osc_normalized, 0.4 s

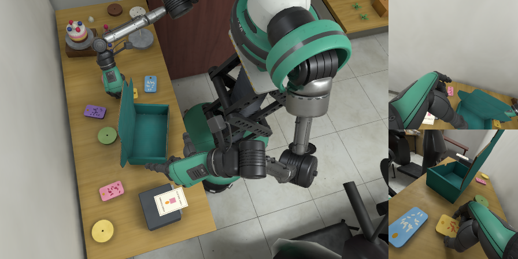R 485 -94 815, -25 1 -97, 9 100 -1, 28, tips 15 17 124, 15 75 125, 6 43 71, -10 40 63, -21 39 57. L 416 311 1163, 23 -72 -66, -91 -40 12, 72, tips 15 12 123, 15 -106 124, 6 -44 74, -10 -40 67, -21 -39 60. Base. Camera 456 530 1792, -17 -37 -91, -95 29 6

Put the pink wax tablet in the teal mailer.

[-0.006, 0.000, 0.061, 0.000, 0.000, 0.000, 0.72, 0.000, 0.000, 0.000, 0.000, 0.000, 0.000, 0.000, 0.000, -0.018, 0.001, 0.000, -0.017, -0.003, -0.001, -0.010, 0.056, -0.005, -0.079, 0.028, 0.000, -0.028, -0.10, 0.001, -0.101, 0.025, -0.001, 0.103, 0.023, 0.000, 0.000, -0.018, 0.000, 0.001, -0.018, -0.002, 0.000, -0.012, 0.000, 0.000, 0.000]
